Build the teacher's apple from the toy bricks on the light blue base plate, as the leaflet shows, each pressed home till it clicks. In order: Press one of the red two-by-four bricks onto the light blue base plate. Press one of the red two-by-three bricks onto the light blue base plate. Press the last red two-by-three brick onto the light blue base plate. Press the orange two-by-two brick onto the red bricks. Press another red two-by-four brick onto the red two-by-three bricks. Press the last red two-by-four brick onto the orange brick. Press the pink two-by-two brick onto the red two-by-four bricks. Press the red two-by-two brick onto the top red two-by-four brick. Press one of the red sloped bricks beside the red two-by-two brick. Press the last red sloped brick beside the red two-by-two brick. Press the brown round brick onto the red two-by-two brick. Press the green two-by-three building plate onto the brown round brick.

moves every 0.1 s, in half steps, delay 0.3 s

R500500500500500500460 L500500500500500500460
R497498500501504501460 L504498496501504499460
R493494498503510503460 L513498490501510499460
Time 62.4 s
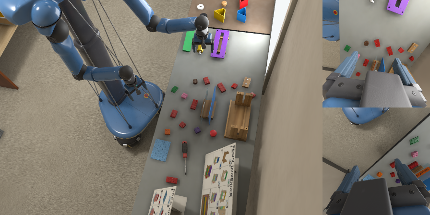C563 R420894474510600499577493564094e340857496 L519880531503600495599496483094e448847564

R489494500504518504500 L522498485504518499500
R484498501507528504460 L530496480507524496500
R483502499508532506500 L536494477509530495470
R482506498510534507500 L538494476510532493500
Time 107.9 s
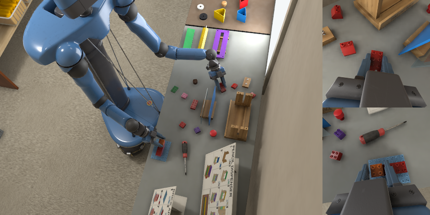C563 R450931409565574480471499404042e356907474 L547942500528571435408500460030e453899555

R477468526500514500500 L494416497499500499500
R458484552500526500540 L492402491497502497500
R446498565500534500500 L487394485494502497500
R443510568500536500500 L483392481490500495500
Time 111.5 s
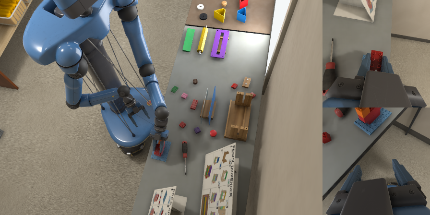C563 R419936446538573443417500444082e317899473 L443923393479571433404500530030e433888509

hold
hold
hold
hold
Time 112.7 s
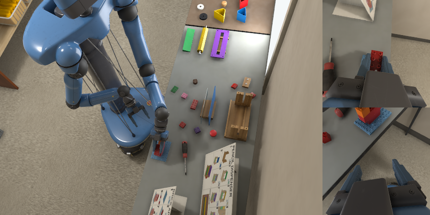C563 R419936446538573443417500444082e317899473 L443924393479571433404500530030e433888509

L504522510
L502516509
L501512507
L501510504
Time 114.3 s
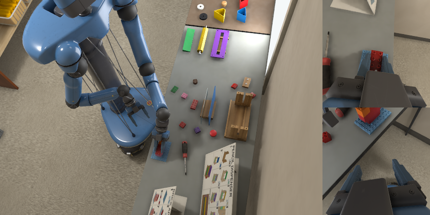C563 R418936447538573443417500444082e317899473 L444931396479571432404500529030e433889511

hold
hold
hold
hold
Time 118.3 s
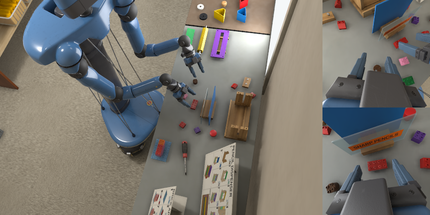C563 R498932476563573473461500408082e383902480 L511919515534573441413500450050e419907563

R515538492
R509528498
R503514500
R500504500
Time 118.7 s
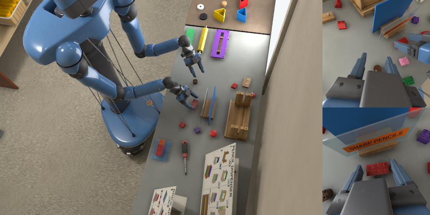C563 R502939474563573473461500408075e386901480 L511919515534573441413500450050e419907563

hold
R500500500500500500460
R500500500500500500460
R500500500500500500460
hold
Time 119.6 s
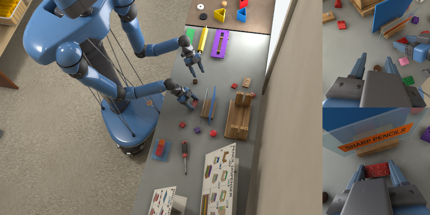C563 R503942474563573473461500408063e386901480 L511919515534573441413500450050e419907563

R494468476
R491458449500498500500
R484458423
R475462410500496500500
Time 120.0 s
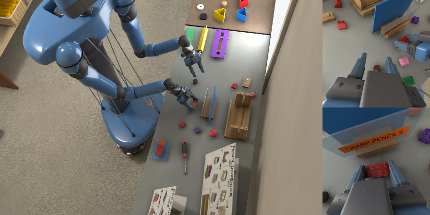C563 R502940472563573474461500408062e386901479 L511919515534573441413500450050e419907563

R469466406
R464470406500498500500
R458474409500498500500
R451474413499496499500
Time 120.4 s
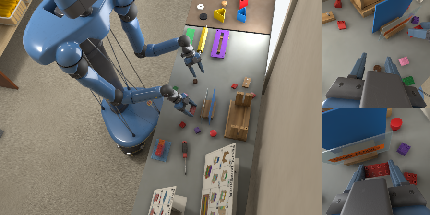C563 R498931455563573475464500407062e383902475 L511919515534573441413500450050e419907563

R445474415
R439474418500498500500
R433476423499498501500
R426476430499496501500
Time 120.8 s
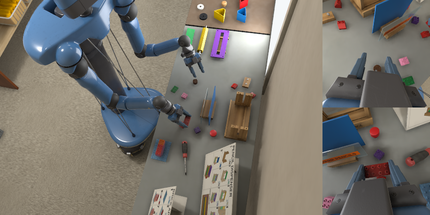C563 R488925435565573477466500406062e377904470 L511919515534573441413500450050e419907563

R421478434
R418482439500498500500
R415488445500498500500
R420494454500498500500
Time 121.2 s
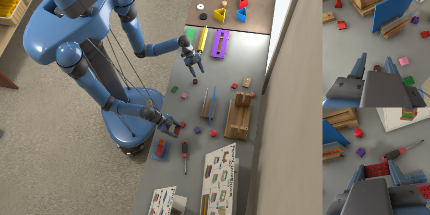C563 R473920419565573479469500405062e370905467 L511919515534573441413500450050e419907563

R430502464500498500500
R452514476
R472522487
R487520495
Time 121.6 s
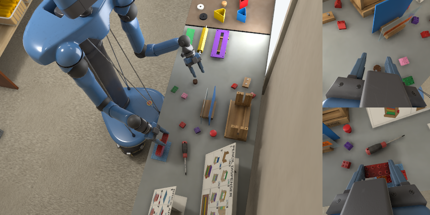C563 R455918408566573480470500404062e362906468 L511919515534573441413500450050e419907563

R497512500
hold
hold
hold
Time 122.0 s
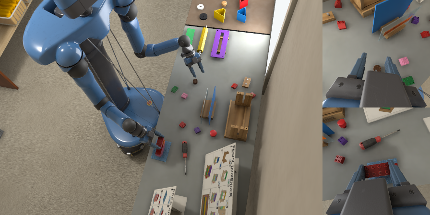C563 R449921405566573480471500404062e359907470 L511919515534573441413500450050e419907563

R501508499
R503516497499500501500
R501516499
R500512500
R499512501
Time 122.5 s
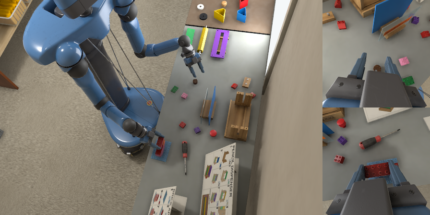C563 R449922405565573480471500404062e358907471 L511919515534573441413500450050e419907563

R499512501501500501500
R499518501
R499528501503500503500
R499536501504500504500
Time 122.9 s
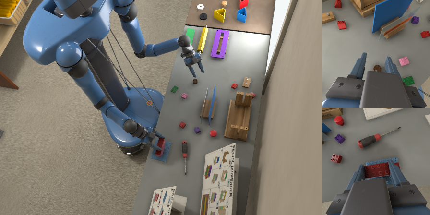C563 R450926405565573479471499404062e358907471 L511919515534573441413500450050e419907563

R499540501505500506500
R499540501504500507500
hold
hold
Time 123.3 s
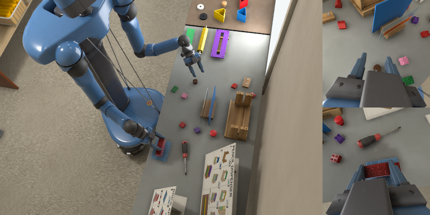C563 R450926405566572479471500404062e358907471 L511919515534573441413500450050e419907563

R500522500501500504500
R500504500500500500511
R500502500
R500500500
hold
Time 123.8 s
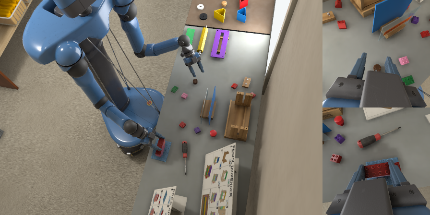C563 R450926405566572479471500404062e358907471 L511919515534573441413500450050e419907563

hold
hold
R500496500 L497502497500498500500
R500478500 L485506489500492500500
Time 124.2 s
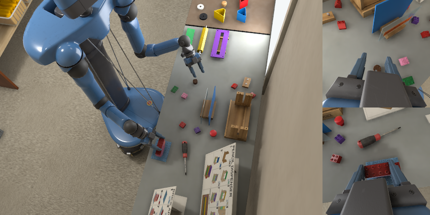C563 R449926405566572479471500404072e357907472 L511919515534573441413500450050e419907563

R497458497 L470512479500486500500
R479438486500502500500 L452522465500478500500
R459426475500502500477 L437528452501472501500
R442424466500504500500 L426530445501468501500
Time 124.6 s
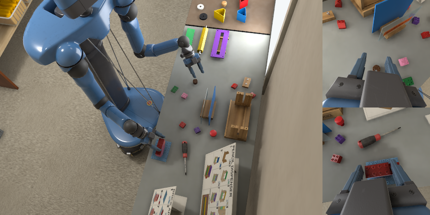C563 R450925405566572479471500404073e358907471 L510920514535573442415500448050e417907563

R430432458501506501500 L426532445500466500500
R426436454501506501500 L433530453500470500500
R427438455 L443526458500474500500
R433446458501504501500 L458520468500480500500
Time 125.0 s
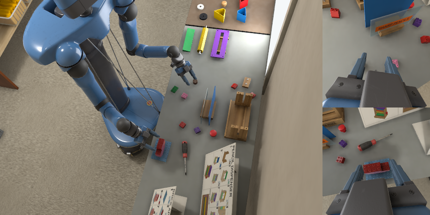C563 R441910400566572478469500405065e360906467 L497925504546574451427500432050e404906570

R441456462500504503500 L470512479500486500500
R455470471499504501500 L484506488
R467482479500504500500 L494502497499498501500
R482492489
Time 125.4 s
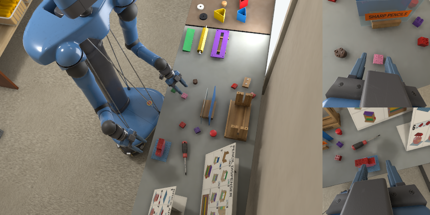C563 R426896390564573476465500406050e361905459 L485931495555574461442501419050e404905579

L500500500
hold
hold
hold
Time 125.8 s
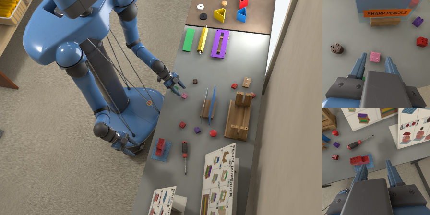C563 R418891386563573475463500407050e361904454 L483932493556574463445500417050e405905580

hold
L507508496500500500492
L515520492
L518530490
L518538490500502500500
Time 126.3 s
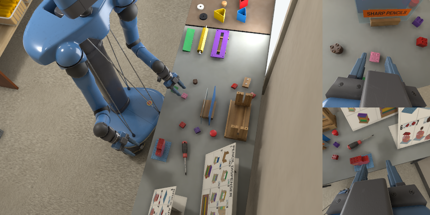C563 R418892386563573475463500407050e361904454 L483932493556574463445500417050e406905579

L513536491
L509528495
L501516499
hold
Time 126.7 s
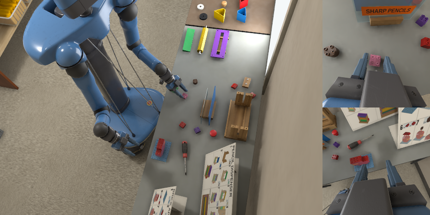C563 R418892386563573475463500407050e361904454 L486938491556574462444500417042e407905577

hold
L500498500500500500460
L500498500500500500460
L500500500500500500460
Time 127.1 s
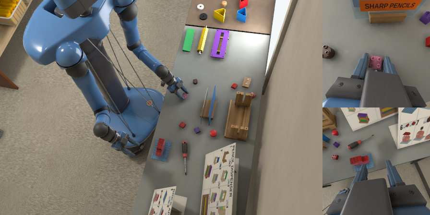C563 R418892386563573475463500407050e361904454 L487942490556574462444500417042e407906576

L500500500
L500500500500500500468
hold
L500498497
L501490483500504500500
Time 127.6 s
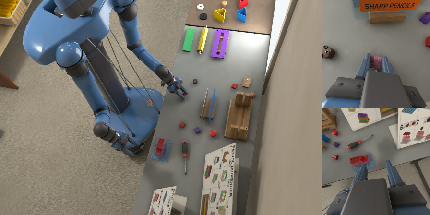C563 R418892386563573475463500407050e361904454 L487942490556574462444500417030e407906576

L500480465500510500500
L499470439500518500500
L497466419500526500500
L493466406500530500500
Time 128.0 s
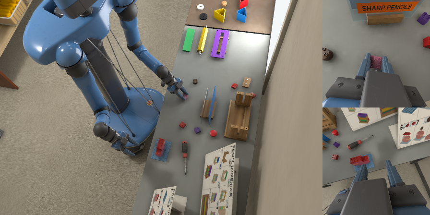C563 R418892386563573475463500407050e361904454 L487941488555574461442500418030e408906575

L489466402500532500500
L484466399500532500500
L479468400500534500500
L475468401499534501500
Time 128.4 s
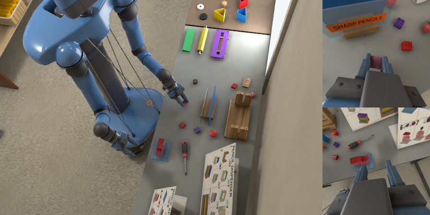C563 R418892386563573475463500407050e361904454 L486934469546574451427500431030e415907565

L471470402499534501500
L465470405500534500500
L462470408500534500500
L458470409500534500500
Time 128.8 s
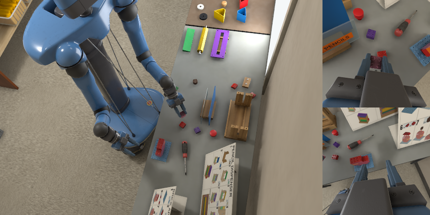C563 R418892386563573475463500407050e361904454 L482927447533574441412500452030e424906550

L453472410500534500500
L448472412499534501500
L443472416499534501500
L439474418500534500500
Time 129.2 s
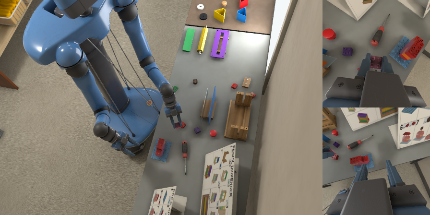C563 R418892386563573475463500407050e361904454 L473920426517574435403500476030e430902535

L436476420500532500500
L433480423500532500500
L431488427500532500500
L436500439500528500500
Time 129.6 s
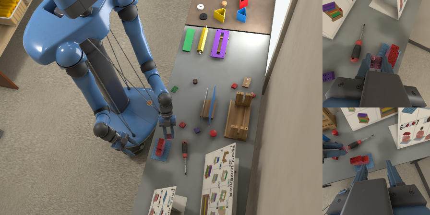C563 R418892386563573475463500407050e361904454 L460915407499574433400500502030e433895520

L446514452499524501500
L465524470499514501500
L485530487500506500500
L494524497
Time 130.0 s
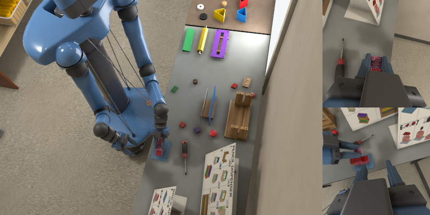C563 R418892386563573475463500407050e361904454 L446914392484574435403500524030e433886507

L500512500
hold
hold
hold
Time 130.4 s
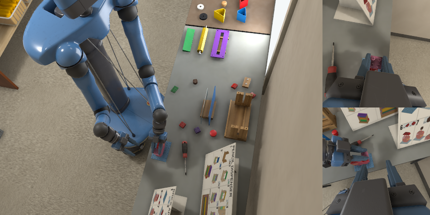C563 R418892386563573475463500407050e361904454 L442919389480574436404500529030e433883504

L503510506
L504520510
L504522513500502500500
L504516510
L503512506
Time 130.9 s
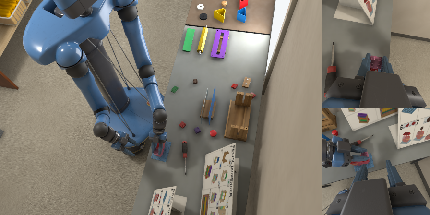C563 R418892386563573475463500407050e361904454 L442920390481574436404500529030e433884504

L500510503
L500510500
L500512500
L501516501501500499500
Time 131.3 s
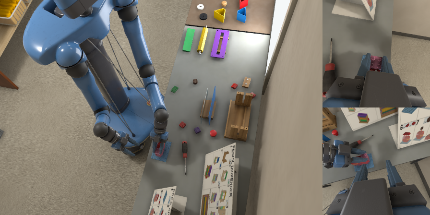C563 R418892386563573475463500407050e361904454 L443924392480574436405500530030e433885506

L500526503
L500532503506500500500
L500536503
L500538503
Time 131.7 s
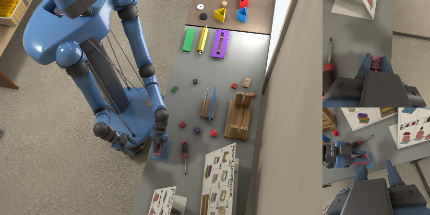C563 R418891386563573475463500407050e361904454 L443925392480574436405500530030e433885506

hold
hold
L500520503504500499500
R503502494 L500504503500500500512
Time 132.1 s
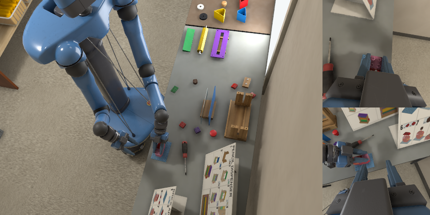C563 R418891386563573475463500407050e361904455 L443926392480573435405500530030e433885506

L500500503
hold
L499500501
hold
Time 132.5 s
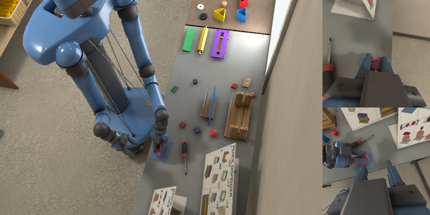C563 R418892385563573475463500407050e361904454 L443926392480573435405500530030e433886507

hold
L500496500
L501480501
L505460506500498500500
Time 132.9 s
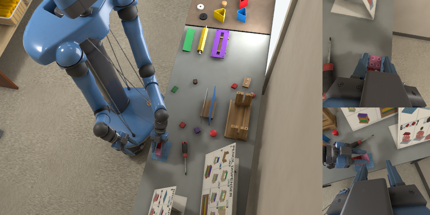C563 R418891386563573475463500407050e361904454 L443926392480573435405500530042e433886507

L524452532500488500500
L545458562500478500467
L558470579500474500500
L565482587500470500500
